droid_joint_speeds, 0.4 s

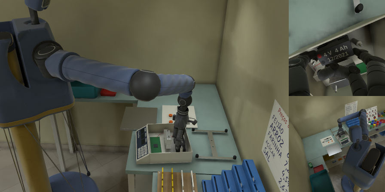R joints 104 66 -124 104 -70 4 -92, 646 -533 62, -7 3 -100, -78 -63 4, 62, tips 0 -70 176, 15 54 182, -15 -26 119. Torso joints 742. Base. Camera -79 -1553 1048, 39 78 -49, 89 -45 -1

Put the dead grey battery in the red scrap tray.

[0.24, 0.05, 0.07, 0.10, -0.26, 0.12, 0.04, 0.70, 0.000, 0.000, 0.000, 0.000, 0.000, 0.000, 0.000, 0.000, 0.000, -0.006, 0.000, 0.000, 0.002]
